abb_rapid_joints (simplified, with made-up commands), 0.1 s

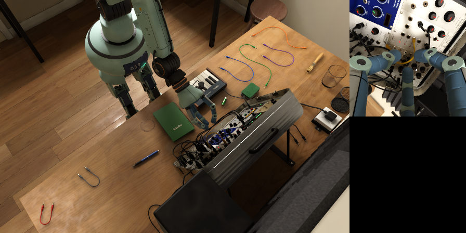R joints 9 23 120 -20 -28 20, 612 -56 268, 84 3 -55, 55 -11 83, 23, tips 0 -20 147, 17 9 147, -17 10 147. Torso joints 292. Base. Camera 891 -425 1099, -39 31 -87, 66 75 -3
MoveAbsJ [8.6,23.2,119.7,-20.1,-27.7,20.3], v10, fine, tool0;
g_MoveTo 22.7;
Set_thumb [0.0,-19.6,146.9];
Set_index [16.5,9.4,146.5];
Set_middle [-16.9,9.8,146.8];
Set_torso [291.7];
Set_base [0.0,0.0,0.0];

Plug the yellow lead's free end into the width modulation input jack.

MoveAbsJ [10.0,24.0,116.9,-28.6,-23.4,24.0], v400, fine, tool0;
g_MoveTo 22.0;
Set_thumb [0.0,-19.4,146.9];
Set_index [16.1,9.1,146.3];
Set_middle [-16.7,9.2,146.7];
